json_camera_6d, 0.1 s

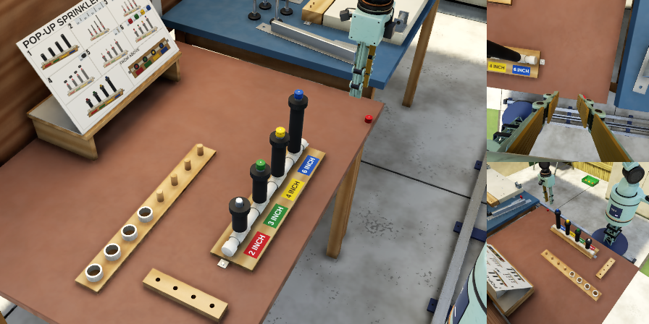R 334 -224 1585, -1 73 68, 47 -60 65, 50. Camera 1109, 0 -72 -69
{"arm": {"position": [0.334, -0.224, 1.585], "rotation": [-0.883, -0.329, 0.335, 0.469, -0.596, 0.652], "gripper": 0.050}}

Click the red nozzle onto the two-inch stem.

{"arm": {"position": [0.364, -0.214, 1.628], "rotation": [-0.883, -0.329, 0.335, 0.469, -0.610, 0.638], "gripper": 0.050}}
